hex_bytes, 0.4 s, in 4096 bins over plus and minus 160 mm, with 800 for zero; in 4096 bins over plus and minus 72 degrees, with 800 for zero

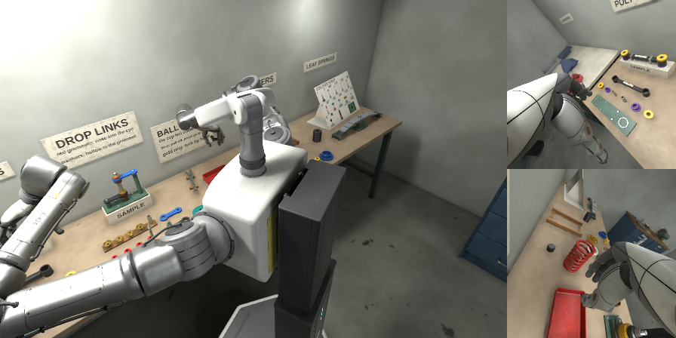R -241 782 1289, 5 100 2, 96 -6 29, 32, tips 15 27 134, 25 75 135, 6 74 136, -11 44 72. L -654 618 554, 0 100 -1, 95 0 32, 104, tips 9 10 133, 25 -112 135, 6 -113 135, -11 -113 131. Base. Camera 987, -3 60 80, 100 5 0

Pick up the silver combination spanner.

6EE3DFA177EC80379AAFA8008008008008008008008008008008008007FC7FD801800800800000800800800800800800800800800800800800800800800
